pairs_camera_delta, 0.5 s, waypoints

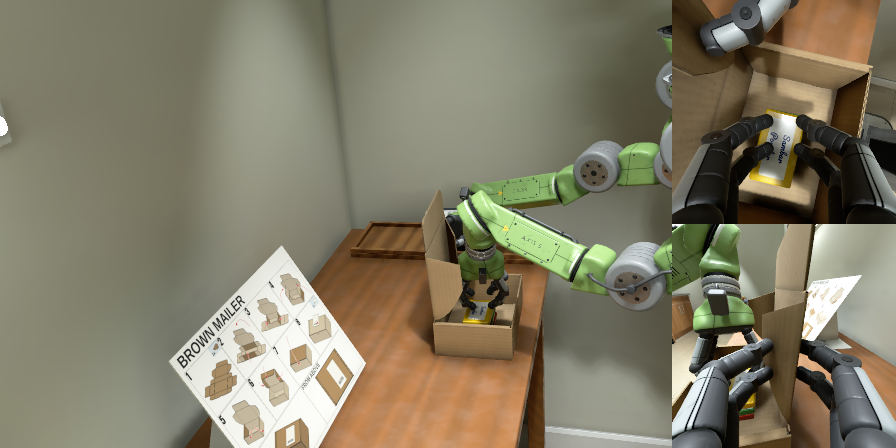R 251 55 1668, -45 46 -76, -89 -12 45, 20, tips 19 -19 147, 18 17 147, -18 20 146, -18 -21 147. L 312 158 1618, 14 69 71, 99 -6 -14, 24, tips 19 20 146, 18 -20 146, -18 -20 147, -18 20 147. Base. Camera 1638, -12 -92 -38

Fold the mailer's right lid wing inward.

R: position x=-2 y=+6 z=-12 rotation rx=-0.3 ry=-3.9 rz=-1.4 grip=-1 thumb thumb_x=+0 thumb_y=-2 thumb_z=+0 index index_x=+0 index_y=-2 index_z=-1 middle middle_x=+0 middle_y=-7 middle_z=+0 ring ring_x=+0 ring_y=+0 ring_z=+0 | L: position x=+1 y=+7 z=+2 rotation rx=+0.1 ry=+0.3 rz=-0.1 grip=-1 thumb thumb_x=+0 thumb_y=+0 thumb_z=+0 index index_x=+0 index_y=+0 index_z=+0 middle middle_x=+0 middle_y=-5 middle_z=+2 ring ring_x=+0 ring_y=+1 ring_z=+2 | base forward=+0 left=+0 turn_left=+0.0
